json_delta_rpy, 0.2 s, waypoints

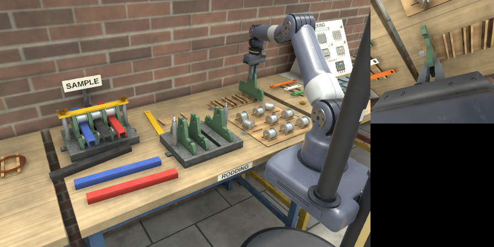R 650 -200 126, 0 0 -100, 0 100 0, 14. Base. Camera -373 806 633, 75 -44 -50, -51 -86 0

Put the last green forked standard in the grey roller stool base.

{"arm": {"position": {"x": -16.5, "y": 33.8, "z": 35.2}, "rotation": {"roll": 0.4, "pitch": -0.2, "yaw": 0.0}, "grip": 0.00}, "base": {"forward": -0.1, "left": 0.2, "turn_left": 0.0}}
